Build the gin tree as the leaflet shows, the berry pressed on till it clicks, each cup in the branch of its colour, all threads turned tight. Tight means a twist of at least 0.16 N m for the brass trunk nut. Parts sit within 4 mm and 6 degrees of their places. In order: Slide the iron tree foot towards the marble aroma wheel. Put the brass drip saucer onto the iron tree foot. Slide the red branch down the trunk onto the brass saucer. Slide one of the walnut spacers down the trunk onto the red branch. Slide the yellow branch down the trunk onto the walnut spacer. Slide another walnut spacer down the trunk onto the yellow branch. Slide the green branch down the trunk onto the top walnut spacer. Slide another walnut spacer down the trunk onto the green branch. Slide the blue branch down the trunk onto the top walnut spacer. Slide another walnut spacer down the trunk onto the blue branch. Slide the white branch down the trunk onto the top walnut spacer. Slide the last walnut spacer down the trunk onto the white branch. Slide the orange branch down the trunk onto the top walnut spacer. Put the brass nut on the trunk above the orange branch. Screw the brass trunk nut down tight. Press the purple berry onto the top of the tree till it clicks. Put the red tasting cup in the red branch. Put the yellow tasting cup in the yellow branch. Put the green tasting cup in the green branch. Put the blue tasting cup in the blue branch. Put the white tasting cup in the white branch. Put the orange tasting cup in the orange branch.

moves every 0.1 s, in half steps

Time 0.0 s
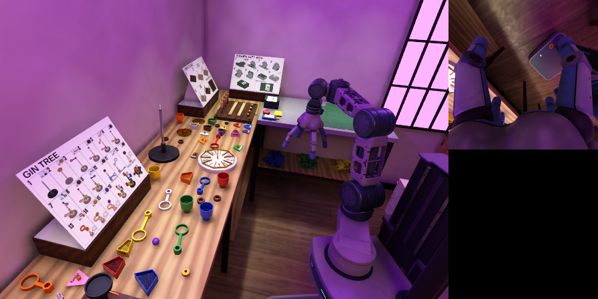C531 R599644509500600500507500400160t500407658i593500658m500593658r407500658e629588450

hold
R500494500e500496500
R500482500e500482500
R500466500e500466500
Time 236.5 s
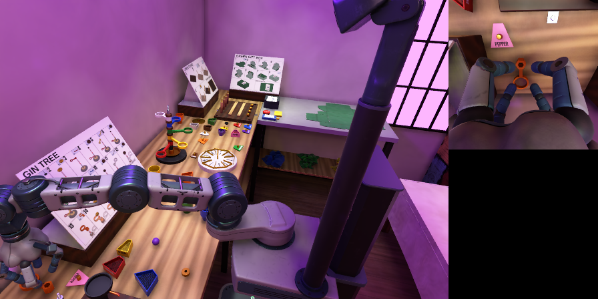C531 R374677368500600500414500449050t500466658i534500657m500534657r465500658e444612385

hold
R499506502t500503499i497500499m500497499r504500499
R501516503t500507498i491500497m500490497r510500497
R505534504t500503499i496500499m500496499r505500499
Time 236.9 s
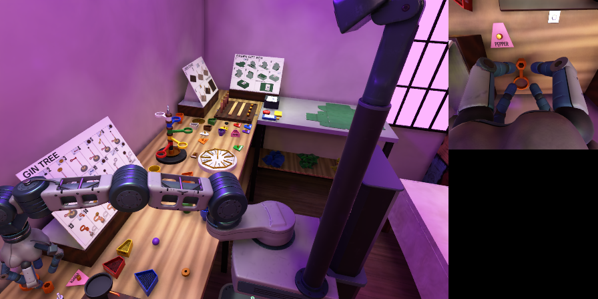C531 R374679368500600500414500449044t500468657i532500656m500532657r469500657e444611385

R506554507500502500500t500506498i490500497m500490497r510500497
R506562507t500497501i504500502m500504502r496500502
R502558505
R501542503
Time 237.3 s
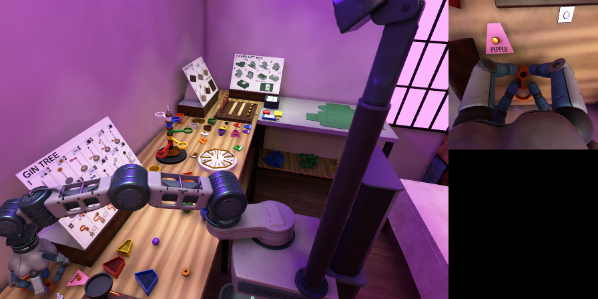C531 R375691369500600500413500450041t500469657i530500656m500529657r471500657e444612386

R500528500i503500501
R500514500
Rr499500500
R500500500
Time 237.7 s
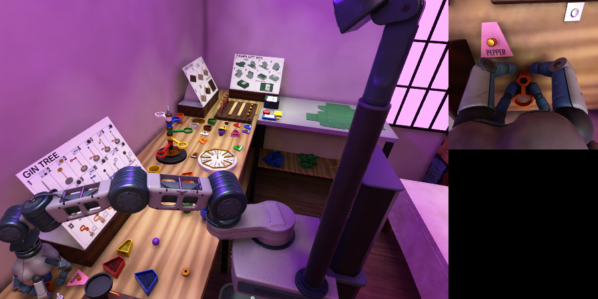C531 R375695370500600500413500450045t500468657i532500657m500532658r468500658e444614386

hold
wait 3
R501500503
hold
hold
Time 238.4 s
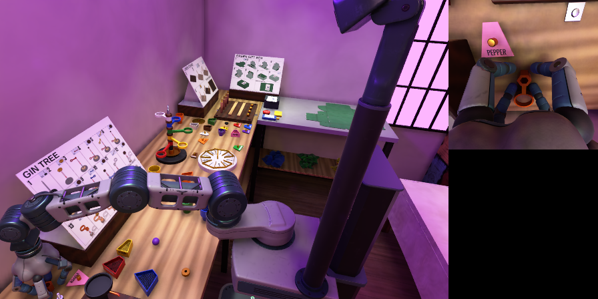C531 R375695370500600500413500450045t500468657i532500657m500532658r467500658e444613386

hold
Rt500505500i494500500m500494500r507500500
Rt500511500i488500500m500488500r513500500
Rt500511500i488500500m500488500r513500500
Rt500508500r505500499
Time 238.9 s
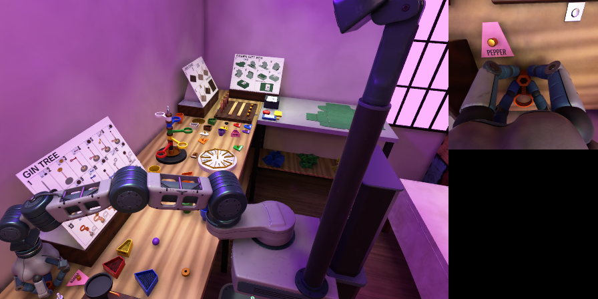C531 R375695370500600500413500450025t500478657i522500658m500522658r478500658e444613386

Rt500506498i490500496m500490496r511500496
Rt500514493i478500488m500478488r523500488
Rt500521487i467500478m500466477r534500478
Rt500521487i467500478m500466477r534500477
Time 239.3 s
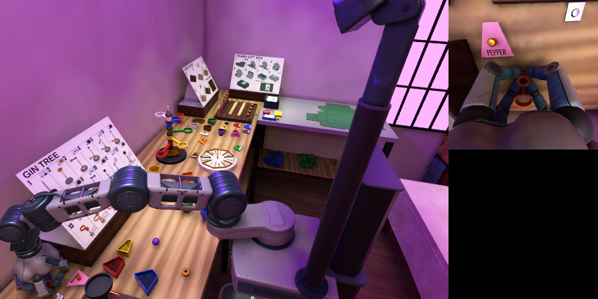C531 R375695370500600500413500450020t500481656i520500657m500519657r481500657e444613386

R500498500
R500488500
R502472501
R507444499
